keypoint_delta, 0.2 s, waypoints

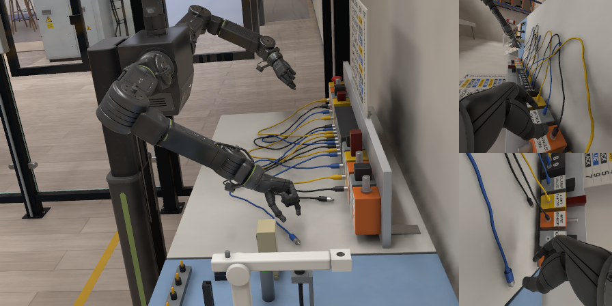R 87 659 1182, 35 77 -54, 86 -3 51, 19, tips 13 17 105, 13 61 106, 5 36 62, -8 34 56, -18 32 50. L 194 578 2053, 64 77 -9, 11 3 99, 19, tips 13 -18 105, 13 -62 106, 5 -36 62, -8 -34 56, -18 -32 50. Base. Camera 721, -4 38 93, 100 10 0

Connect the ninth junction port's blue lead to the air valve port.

R496509496492500497500500500t500499500i500501500m500500499l500501499 L500500500500500495501500504t500500500i500500500m500500500r500500500l500500500 B500500500
